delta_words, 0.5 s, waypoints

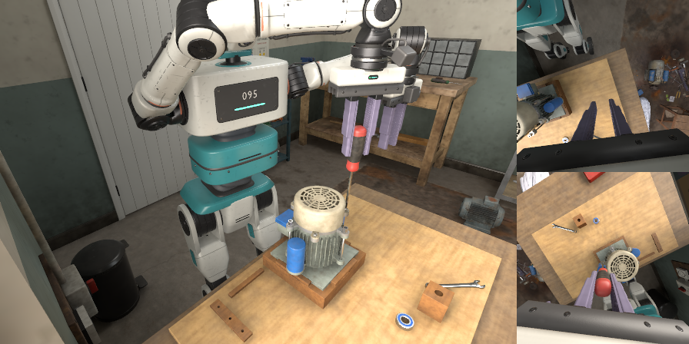R 201 260 558, 0 100 0, -99 0 -15, 29. L 352 327 738, 0 100 0, 83 0 56, 30. Base. Camera 597, -1 49 87, 100 2 0

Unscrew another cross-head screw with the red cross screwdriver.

R down 7 cw 26 close 28 L right 0
